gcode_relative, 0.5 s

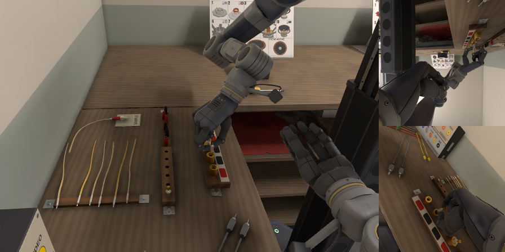R 320 4 52, 7 3 -100, 89 44 8, 1, tips 18 34 106, 19 57 108, 7 45 63, -10 42 56, -22 41 51. L 210 148 193, 34 -82 46, 48 57 66, 0, tips 15 -42 124, 22 -51 126, 4 -50 125, -12 -51 122, -27 -53 109. Base. Camera 466 542 493, -14 -82 -56, -99 15 3

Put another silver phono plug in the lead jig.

T1 G91 G1 X-0.8 Y1.1 Z-13.3 A0.5 B-0.1 C-0.5 S0.0
T1 M100 (thumb) -0.8 -1.5 1.5
T1 M100 (index) -0.8 1.3 0.8
T1 M100 (ring) -0.2 1.2 -1.0
T1 M100 (little) -0.6 1.4 -0.3
